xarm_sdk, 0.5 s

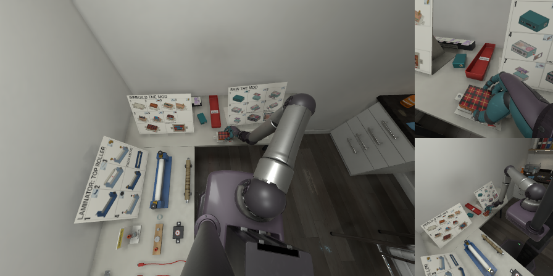R 506 104 863, -9 56 -82, 98 19 2, 37, tips 15 12 124, 15 82 125, 6 45 63, -10 42 56, -22 42 51. Base. Camera 5 163 1769, 45 7 -89, 16 -99 0
arm.set_servo_cartesian([505.7, 104.5, 863.1, 178.3, -34.4, 101.7])
arm.set_gripper_position(324)
arm.move_thumb(15.1, 11.7, 124.3)
arm.move_index(15.1, 81.7, 125.4)
arm.move_middle(6.4, 44.7, 62.8)
arm.move_ring(-10.3, 41.9, 56.2)
arm.move_little(-21.9, 41.5, 50.9)
base.move(0.0, 0.0, 0.0)

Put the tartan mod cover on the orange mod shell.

arm.set_servo_cartesian([507.1, 105.8, 860.5, 178.3, -34.9, 102.2])
arm.set_gripper_position(189)
arm.move_thumb(15.7, 17.7, 123.8)
arm.move_index(15.6, 75.7, 124.9)
arm.move_ring(-10.3, 42.9, 56.2)
arm.move_little(-21.2, 40.7, 51.4)
base.move(0.2, 0.0, 0.0)
